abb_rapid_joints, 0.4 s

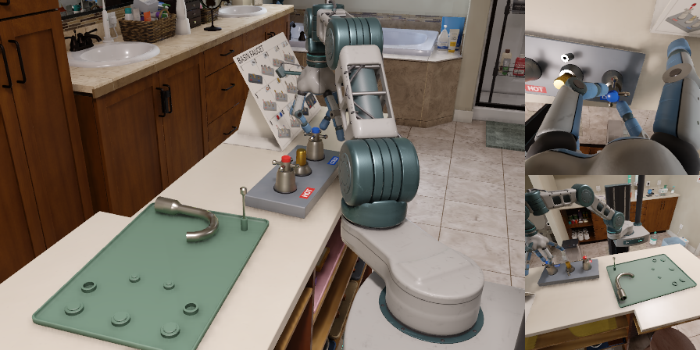R joints 46 18 41 58 -1 82 69, 394 -555 124, 0 0 -100, -66 -75 0, 28, tips 0 -23 157, 112 0 148, 0 23 157, -112 0 147. Torso joints 585. Base. Camera 83 696 589, 31 -85 -43, -94 -34 -1
MoveAbsJ [45.9,17.7,40.8,57.6,-1.2,81.7,69.1], vmax, fine, tool0;
g_MoveTo 27.6;
Set_thumb [0.0,-23.2,156.9];
Set_index [112.1,0.0,147.6];
Set_middle [0.0,23.3,157.2];
Set_ring [-112.1,0.0,147.2];
Set_torso [584.9];
Set_base [0.0,0.0,0.0];

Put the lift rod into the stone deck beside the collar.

MoveAbsJ [40.9,20.3,30.2,69.5,-0.4,80.7,68.2], vmax, fine, tool0;
g_MoveTo 30.0;
Set_thumb [0.0,-24.4,157.4];
Set_index [123.4,0.0,138.1];
Set_middle [0.0,24.7,157.4];
Set_ring [-123.4,0.0,138.8];
